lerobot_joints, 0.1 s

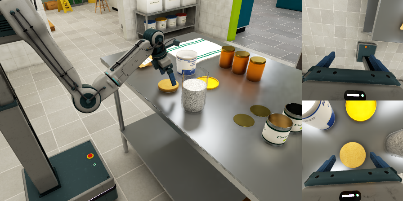R joints 15 20 104 17 -100 14, 582 -368 963, 30 -5 -95, -18 -98 0, 110. L joints -17 144 122 131 -48 25, 451 379 1251, 0 0 -100, 0 -100 0, 110. Torso joints 879. Camera 65 -1079 1459, 41 70 -58, 84 -54 -5
{"right_j1.pos": 15.1, "right_j2.pos": 19.9, "right_j3.pos": 103.6, "right_j4.pos": 17.1, "right_j5.pos": -100.3, "right_j6.pos": 13.8, "right_grip.pos": 100, "left_j1.pos": -17.3, "left_j2.pos": 144.1, "left_j3.pos": 122.1, "left_j4.pos": 131.4, "left_j5.pos": -48.4, "left_j6.pos": 24.8, "left_grip.pos": 100, "t1.pos": 879.1}

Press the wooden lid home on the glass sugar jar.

{"right_j1.pos": 13.1, "right_j2.pos": 18.8, "right_j3.pos": 100.7, "right_j4.pos": 15.7, "right_j5.pos": -95.5, "right_j6.pos": 12.8, "right_grip.pos": 100, "left_j1.pos": -17.3, "left_j2.pos": 144.1, "left_j3.pos": 122.1, "left_j4.pos": 131.4, "left_j5.pos": -48.4, "left_j6.pos": 24.8, "left_grip.pos": 100, "t1.pos": 879.2}
